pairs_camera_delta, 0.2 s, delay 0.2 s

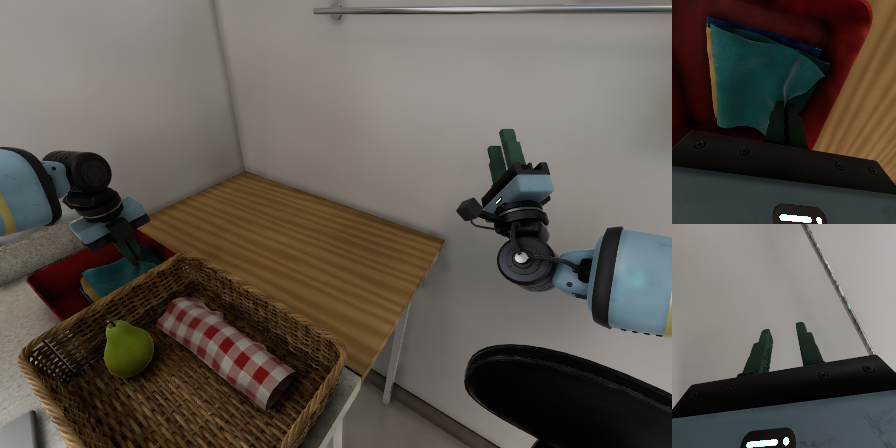R 279 -133 504, 2 -92 39, -2 -40 -92, 33. L -428 73 638, 5 77 63, 58 -54 61, 3. Base. Head 10 35. Camera 1393, 0 -82 -57

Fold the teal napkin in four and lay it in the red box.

R: position x=+0 y=+0 z=+0 | L: position x=+2 y=+7 z=+8 rotation rx=-2.2 ry=-1.0 rz=+1.6 grip=-2 | base forward=+0 left=+0 turn_left=+0.0 | head pan=-0.1 tilt=-0.2
